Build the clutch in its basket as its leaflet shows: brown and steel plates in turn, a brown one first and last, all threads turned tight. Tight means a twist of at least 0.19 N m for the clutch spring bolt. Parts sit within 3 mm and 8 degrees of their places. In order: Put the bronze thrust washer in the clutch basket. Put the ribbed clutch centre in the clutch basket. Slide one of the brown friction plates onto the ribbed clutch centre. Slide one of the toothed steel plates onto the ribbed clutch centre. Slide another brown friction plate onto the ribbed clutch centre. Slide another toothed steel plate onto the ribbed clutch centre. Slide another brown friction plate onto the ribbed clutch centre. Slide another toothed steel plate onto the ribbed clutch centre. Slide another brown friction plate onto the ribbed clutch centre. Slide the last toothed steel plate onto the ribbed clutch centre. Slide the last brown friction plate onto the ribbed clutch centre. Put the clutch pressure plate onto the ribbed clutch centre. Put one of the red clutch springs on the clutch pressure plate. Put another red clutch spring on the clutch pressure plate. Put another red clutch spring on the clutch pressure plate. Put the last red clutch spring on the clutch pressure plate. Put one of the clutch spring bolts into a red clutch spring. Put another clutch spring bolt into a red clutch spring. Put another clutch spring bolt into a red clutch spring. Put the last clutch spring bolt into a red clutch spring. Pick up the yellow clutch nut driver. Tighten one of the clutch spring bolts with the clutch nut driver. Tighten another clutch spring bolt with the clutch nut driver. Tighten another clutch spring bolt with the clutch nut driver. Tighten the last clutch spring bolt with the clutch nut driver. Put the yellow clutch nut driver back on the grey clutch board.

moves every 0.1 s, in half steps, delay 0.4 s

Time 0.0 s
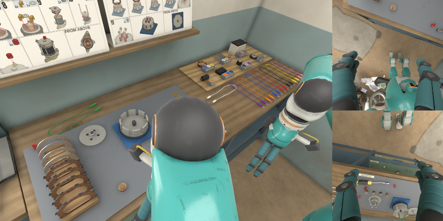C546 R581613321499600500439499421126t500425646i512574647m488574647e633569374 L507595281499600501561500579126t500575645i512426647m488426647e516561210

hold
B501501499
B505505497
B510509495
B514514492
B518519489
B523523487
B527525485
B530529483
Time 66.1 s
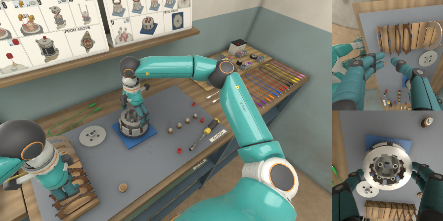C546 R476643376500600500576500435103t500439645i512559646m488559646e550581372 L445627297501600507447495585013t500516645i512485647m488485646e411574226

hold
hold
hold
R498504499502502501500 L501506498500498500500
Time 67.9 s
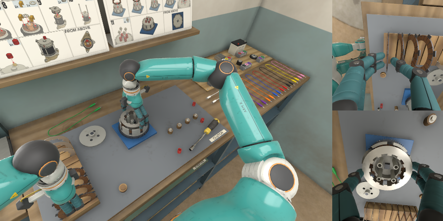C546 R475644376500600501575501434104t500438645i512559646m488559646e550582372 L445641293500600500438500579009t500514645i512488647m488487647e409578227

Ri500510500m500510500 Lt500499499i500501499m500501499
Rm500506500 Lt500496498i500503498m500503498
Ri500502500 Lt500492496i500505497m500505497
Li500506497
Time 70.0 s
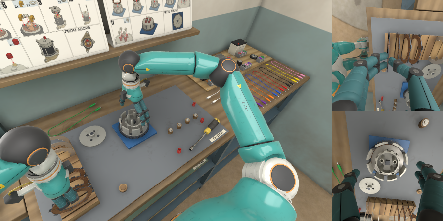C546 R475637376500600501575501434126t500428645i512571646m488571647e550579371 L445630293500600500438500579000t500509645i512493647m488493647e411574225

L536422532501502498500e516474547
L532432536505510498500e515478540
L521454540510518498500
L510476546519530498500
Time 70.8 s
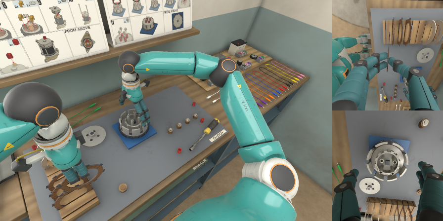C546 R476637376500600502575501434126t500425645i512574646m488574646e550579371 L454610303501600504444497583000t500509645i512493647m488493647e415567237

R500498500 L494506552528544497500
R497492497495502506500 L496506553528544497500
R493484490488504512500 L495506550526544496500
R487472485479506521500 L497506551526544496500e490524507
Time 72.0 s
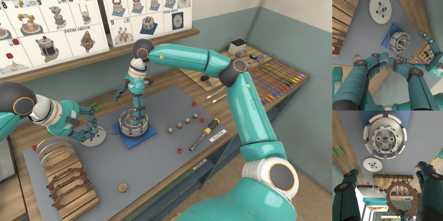C546 R470625369471592475568502427126t500425645i512574646m488574646e561581375 L452613337534583543531447579000t500509645i512493647m488493647e408582243

R473518477492502507500e497508501 L497504525512522497500
R478520481 L498500510507510499500
R486516487499500502500 L499500502
R494510495 L500498500502500501500
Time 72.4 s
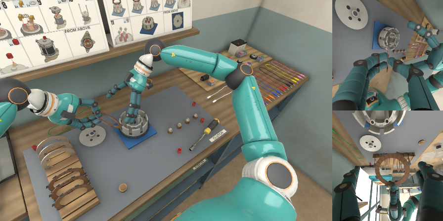C546 R465617363448574458563500422126t500425645i512574646m488574646e568587378 L452613349550574544552433553000t500509645i512493647m488493647e408590252

R500504500
hold
hold
R496506498t500505500i500495500m500495500
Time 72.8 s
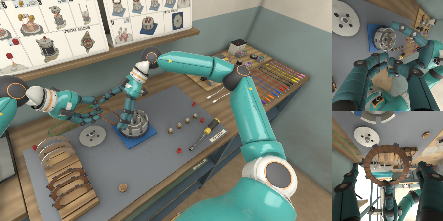C546 R460620359444571456562500421126t500425645i512574646m488574646e566588378 L451614352556571543556430544000t500509645i512493647m488493647e408593255

R493510497499500502500t500506500i500494500
R493510497t500506500i500495500m500495500
R496504498t500505500i500495500m500495500
Ri500495500m500495500
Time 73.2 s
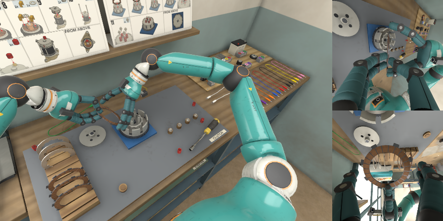C546 R460621359444570456562500421126t500425645i512574646m488574646e566589378 L451614352556571543556429544000t500509645i512493647m488493647e408593255

Rt500503500i500495500m500496500
Rt500502500i500495500m500496500
Rt500503500i500495500m500496500
Rt500503500i500495500m500496500
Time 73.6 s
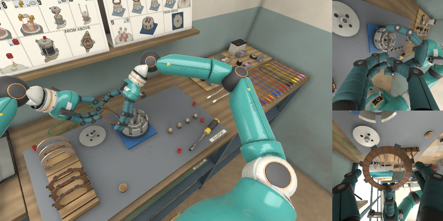C546 R459622359444570456562500421118t500432645i512567647m488567647e566590378 L451614352556571543556429544000t500509645i512493647m488493647e408593255

Rt500499500i500499500m500496500
Ri500501500m500496500
Rm500495500
hold
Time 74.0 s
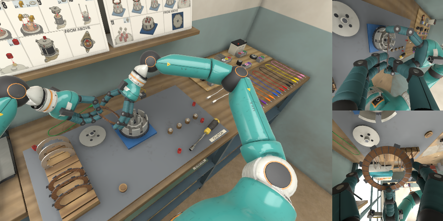C546 R459622359444570456562500421108t500436645i512560647m488561647e566590378 L451614352556571544556429544000t500509645i512493647m488493647e408593255

Rt500502500m500499500
R498500499499500502500t500507501i500497500m500498500
hold
R500500500m500496501
Rm500494501
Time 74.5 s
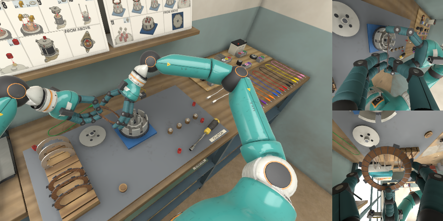C546 R459622359444570456562500421108t500434645i512560647m488558647e566590378 L451614352555571544556429544000t500509645i512493647m488493647e408593255

Lt500494497i500505498m500504498
Rm500496501 L500502500t500498499i500502499m500501499
Lt500501500i500499500m500499500
Lt500502500i500498500m500498500
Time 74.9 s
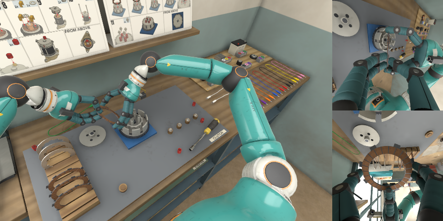C546 R458622359443569456562500421106t500436645i512559646m488559646e566590378 L451614352556571544556429544000t500509645i512493647m488493647e408593255

Lt500503500i500497500m500497500
Lt500504500i500496500m500496500
Lt500505500i500494500m500494500
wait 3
L498498499
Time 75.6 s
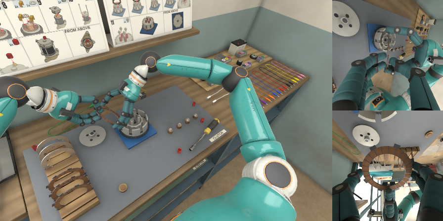C546 R458622359443569456562500421106t500436645i512559646m488559647e566590378 L451614352556571544556429544007t500513645i512489647m488489646e408593255

L491486491
R500500500501500498500 L481476485497496501500
R505502504504502495500 L471480478491486500500
R510504511508506488500 L465494475484472501500
R523510522514514474500 L461510474474458504500
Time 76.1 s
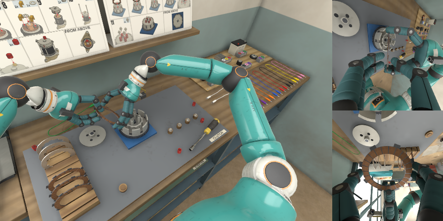C546 R458622359443569456562500421106t500436645i512559646m488559647e566590378 L451614352556571543556429544014t500516645i512485647m488485647e408593255

R532516532521520459500 L460518473469448506500e502466470
R537520539525524450500 L459524475467442505500e504468476
R540522542527526446500 L459526475467442505500e506474487
R541522545527528444500 L458528477465440504500e508476497
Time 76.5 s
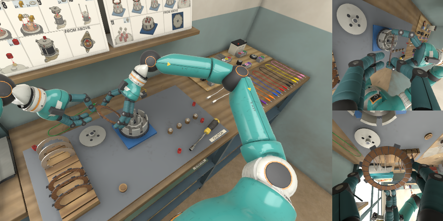C546 R460623360445573459560500420106t500436645i512559646m488559647e566588378 L445611348550574545551433554014t500516645i512485647m488485647e407590250

R537522543528526449500 L460524477465442504500
R529530533523520458500 L460524477465442504500
R521538523516514470500 L460526477465442504500
R510544511 L460526477467442505500
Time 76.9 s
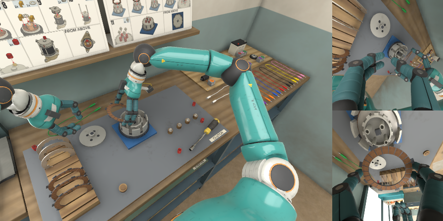C546 R468628368469593481545496411106t500436645i512559646m488559647e560578373 L436616342529586542524451584014t500516645i512485647m488485647e408584245

R503548503502502496500 L459526479467442505500
R502538501 L461528480467444505500
R501526498 L463532481469450506500
R499512497 L472540485477464503500e508500521
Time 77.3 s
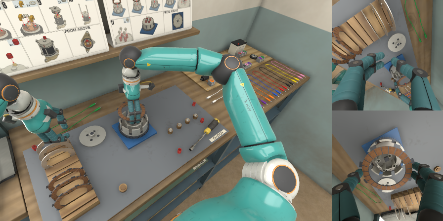C546 R475634376498600499529500404106t500436645i512559646m488559647e550575369 L426622337512596527484475595014t500516645i512485647m488485647e410580248

L484546491487478500500
L495538498495490502500
R500500500 L498528499
L500516500
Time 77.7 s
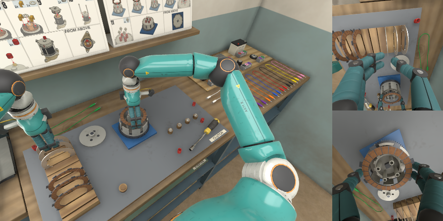C546 R476643377500600500528500404106t500436645i512559646m488559647e550578370 L417628332501600506447496584014t500516645i512485647m488485647e412579254

hold
hold
hold
R501504498499502502500 L500508500
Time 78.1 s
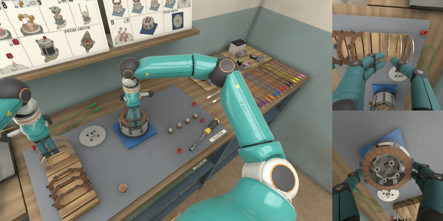C546 R475643376500600500528500404106t500436645i512559646m488559647e550578370 L415636331500600500438500579014t500516645i512485647m488485647e412581256

R501508498501504503500 L502520501
R501506498 L501524503
L501522503
R500498500499500502500 L499514502
hold
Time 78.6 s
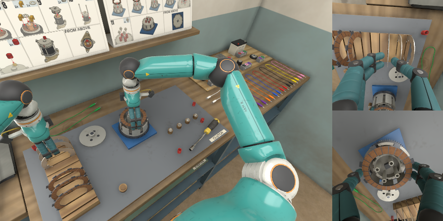C546 R476643376499600500528500404106t500436645i512559646m488559647e550578370 L415637331500600500438500579014t500516645i512485647m488485647e412582255

L500500500
hold
Ri500497501
hold
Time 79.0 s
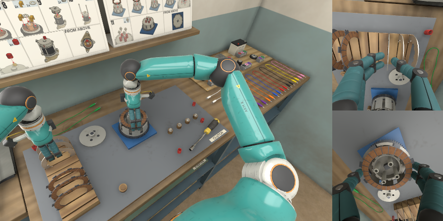C546 R476644376498600500526501404106t500436645i512559646m488559647e551578371 L415642331500600500438500579014t500516645i512485647m488485647e411583256

Rt500503500m500497500 Lt500496500i500504500m500504500
Rt500501500i500499500m500499500 Lt500495500i500505500m500505500
Rt500499500i500501500m500501500 Li500505500m500505500
Rt500498500i500503499m500502500 Lt500495500i500505500m500505500
Rt500497500i500504499m500504500 Lt500495500i500505500m500505500
